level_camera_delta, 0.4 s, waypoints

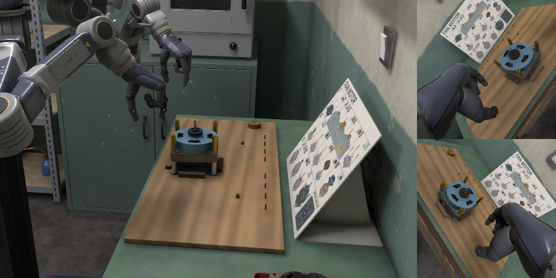R -139 422 1142, 1 100 0, 93 -1 36, 32, tips 15 14 124, 15 79 126, 6 43 74, -10 40 65, -22 39 59. L -92 423 1445, 1 100 0, -86 1 50, 32, tips 15 -14 124, 15 -79 126, 6 -43 74, -10 -40 65, -22 -39 59. Base. Camera 643, 1 39 92, 100 -2 0

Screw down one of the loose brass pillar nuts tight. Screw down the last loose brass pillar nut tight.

R492495485500506501499t501501500i500500500m500500500r500500501l500500500 L480495519500484501499t500500500i500500500m500500500r500500501l500500501 B500500500
